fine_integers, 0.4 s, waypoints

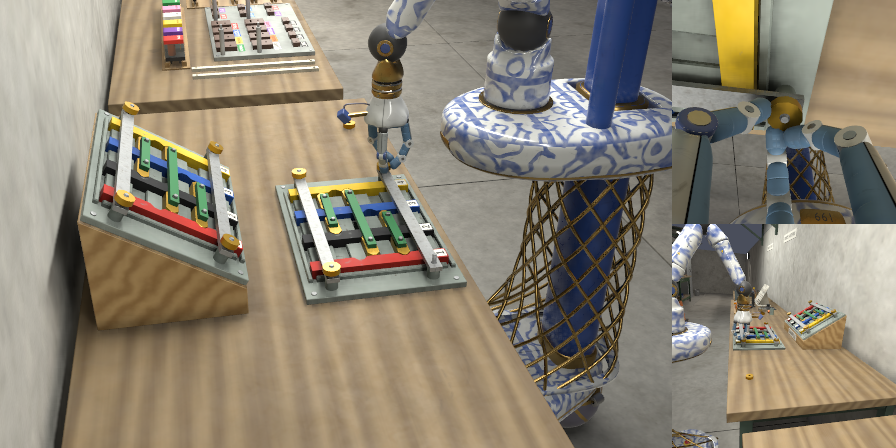R 373 107 55, -1 2 -100, -39 -92 -1, 17, tips 0 -20 146, -7 12 136, -15 0 144. Base. Camera 741 1558 784, -15 -85 -51, -98 18 0
37312,10748,5517,-30661,6211,253,1706,0,-1987,14553,-709,1250,13620,-1534,49,14405,0,0,0

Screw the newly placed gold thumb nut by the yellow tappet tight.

37129,10814,5503,-30660,6222,315,27,100,-238,13677,-779,-343,13125,409,-540,13376,-3,-14,-1
